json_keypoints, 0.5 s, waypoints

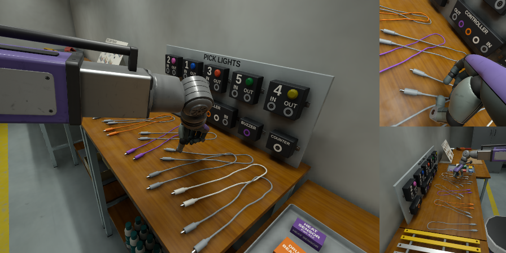R 638 -88 61, -15 13 -98, 86 51 -7, 10, tips 17 28 104, 17 68 106, 7 37 87, -9 31 78, -18 32 70. Base. Camera 311 -461 390, 61 65 -46, 75 -66 6
{"arm": {"points": [656.0, -103.7, 178.2, 625.2, -95.9, 61.6, 650.6, -80.9, 59.6], "thumb": [17.1, 27.8, 104.2], "index": [17.4, 68.0, 105.6], "middle": [6.6, 36.8, 86.6], "ring": [-8.6, 31.2, 78.5], "little": [-18.0, 32.1, 70.2]}, "base": [0.0, 0.0, 0.000]}

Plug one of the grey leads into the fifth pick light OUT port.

{"arm": {"points": [689.6, -52.8, 162.4, 650.6, -46.5, 48.2, 672.6, -27.2, 45.5], "thumb": [17.2, 28.0, 104.2], "index": [16.6, 67.9, 105.1], "middle": [6.5, 37.0, 87.1], "ring": [-8.8, 31.5, 77.5], "little": [-17.4, 32.4, 70.5]}, "base": [0.3, -0.1, 0.000]}
